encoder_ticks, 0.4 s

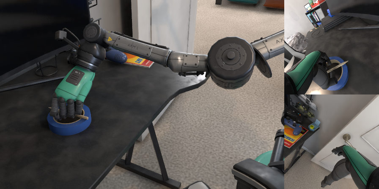R joints 71 41 -32 104 46 -98 34, 602 -221 214, 0 0 -100, 100 0 0, 96, tips 15 -12 123, 21 106 124, 4 106 125, -13 107 122, -28 104 102. L joints 68 35 -30 51 7 -88 95, 667 513 26, 19 2 -98, 8 -100 0, 12, tips 18 -28 106, 18 -66 108, 6 -44 73, -10 -41 64, -22 -40 57. Torso joints 162. Camera 181 949 476, 43 -73 -54, -87 -49 -2
2858,2514,1679,3230,2568,931,2433,96,15,-12,123,21,106,124,4,106,125,-13,107,122,-28,104,102,2820,2441,1704,2632,2127,1046,3127,12,18,-28,106,18,-66,108,6,-44,73,-10,-41,64,-22,-40,57,162

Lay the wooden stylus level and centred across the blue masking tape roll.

2858,2514,1679,3230,2567,931,2433,96,15,-12,123,21,106,124,4,106,125,-13,107,122,-28,104,102,2810,2482,1729,2748,2142,955,3105,14,18,-26,106,17,-67,108,6,-44,74,-10,-40,66,-21,-39,59,162
